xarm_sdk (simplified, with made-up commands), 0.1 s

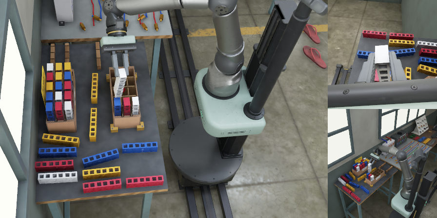R 484 148 1088, -5 85 -53, 99 12 11, 22. Base. Camera 562 994 2093, -16 -56 -81, -98 15 9
arm.set_servo_cartesian([484.0, 147.5, 1087.6, 167.9, -57.5, 107.4])
arm.set_gripper_position(171)
base.move(0.0, 0.0, 0.0)

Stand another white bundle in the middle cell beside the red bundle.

arm.set_servo_cartesian([472.1, 125.5, 1082.8, 175.1, -62.9, 96.7])
arm.set_gripper_position(133)
base.move(0.0, -0.2, 0.0)
